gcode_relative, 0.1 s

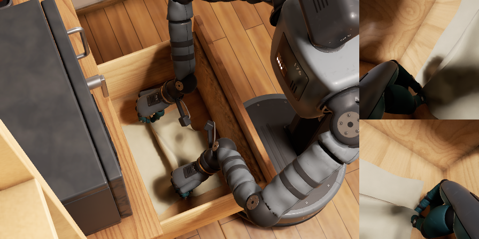R 393 -185 458, 1 0 -100, 98 -22 1, 0, tips 16 40 123, 16 55 124, 7 45 63, -10 43 56, -22 42 51. L 379 56 473, 5 25 -97, -98 20 0, 0, tips 14 -43 124, 16 -56 127, 6 -45 63, -10 -43 56, -22 -42 51. Camera 580 446 2126, -15 -33 -93, -93 38 1

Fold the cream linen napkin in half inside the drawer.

T1 G91 G1 X-1.9 Y-2.5 Z4.2
